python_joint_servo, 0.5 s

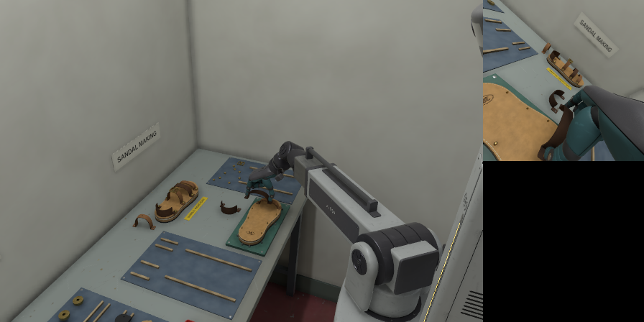R joints 49 85 80 32 -63 -60, 527 -405 899, 1 0 -100, 100 3 1, 46, tips 15 1 122, 16 92 122, 7 32 70, -8 28 65, -17 31 57. Torso joints 646. Base. Camera 104 716 1758, 35 -79 -51, -92 -40 0
arm.servo_j([0.857, 1.485, 0.080, 0.555, -1.099, -1.046])
arm.gripper.move(0.046)
arm.move_thumb(0.015, 0.001, 0.122)
arm.move_index(0.016, 0.092, 0.122)
arm.move_middle(0.007, 0.032, 0.070)
arm.move_ring(-0.008, 0.028, 0.065)
arm.move_little(-0.017, 0.031, 0.057)
torso.move(0.646)
base.move(0.000, 0.000, 0.000)

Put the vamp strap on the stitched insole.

arm.servo_j([0.884, 1.433, 0.058, 0.569, -1.062, -1.073])
arm.gripper.move(0.031)
arm.move_thumb(0.016, 0.019, 0.121)
arm.move_index(0.015, 0.078, 0.123)
arm.move_middle(0.007, 0.032, 0.071)
arm.move_ring(-0.008, 0.028, 0.064)
arm.move_little(-0.016, 0.031, 0.058)
